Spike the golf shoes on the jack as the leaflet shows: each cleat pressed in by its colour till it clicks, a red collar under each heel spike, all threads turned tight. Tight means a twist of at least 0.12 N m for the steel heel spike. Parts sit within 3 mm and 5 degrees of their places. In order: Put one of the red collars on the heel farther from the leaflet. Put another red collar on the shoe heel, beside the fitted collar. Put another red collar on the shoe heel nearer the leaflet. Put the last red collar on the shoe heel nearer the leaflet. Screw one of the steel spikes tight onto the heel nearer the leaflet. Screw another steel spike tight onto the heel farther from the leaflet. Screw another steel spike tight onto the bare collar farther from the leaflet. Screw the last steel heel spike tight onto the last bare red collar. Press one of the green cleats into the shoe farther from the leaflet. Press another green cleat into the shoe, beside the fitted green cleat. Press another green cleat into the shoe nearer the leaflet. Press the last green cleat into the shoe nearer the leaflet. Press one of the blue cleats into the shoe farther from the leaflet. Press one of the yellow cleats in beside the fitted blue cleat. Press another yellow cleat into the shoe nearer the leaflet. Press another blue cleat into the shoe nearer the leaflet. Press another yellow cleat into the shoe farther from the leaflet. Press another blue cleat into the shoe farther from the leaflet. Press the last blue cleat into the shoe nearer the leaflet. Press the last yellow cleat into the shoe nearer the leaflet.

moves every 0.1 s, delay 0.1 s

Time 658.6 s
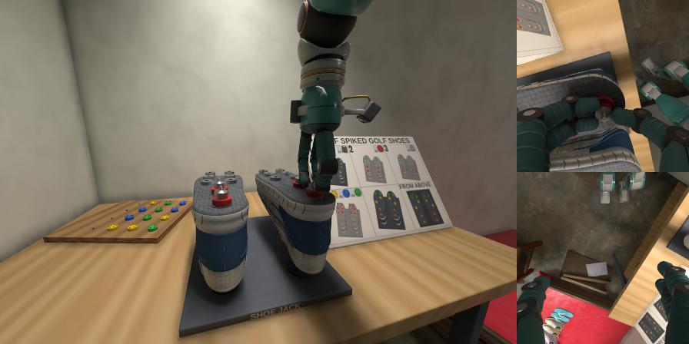C511 R579476257499600500430500572126t500425646i512574647m488574647e607450196 L521517321500600500491500400012t500519629i512489631m488489631e523442248 E546511

L500500500500525500500t500497499i500502499m500501499e498493503
L500500500500540500500t500494498i500504497m500502498
L500500499500551500500
L500500500499556500500i500505497m500503498e497489503
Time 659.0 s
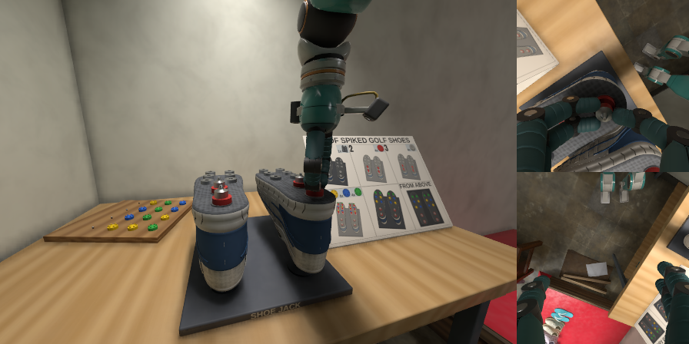C511 R579476257499600500430500572126t500425646i512574647m488574647e607450196 L521517321500600500454500411011t500518629i512489631m488490631e523439249 E546511

L500500500499558500500t500495498i500506497
L500500500500558500500t500494497i500507496m500504498e499497501
L500500500500557500500e501502499
L500500500500557500500
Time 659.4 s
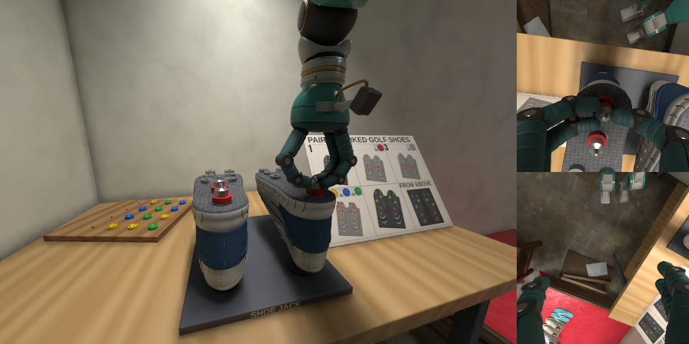C511 R579475257499600500430500572126t500425646i512574647m488574647e607450196 L521517321500600500403500477010t500517629i512489631m488490630e522435250 E546511

L500500500500558500500e500500501
L499500501499558500500e502502500
L499500501500557500500
L499500501500557500500e501500500
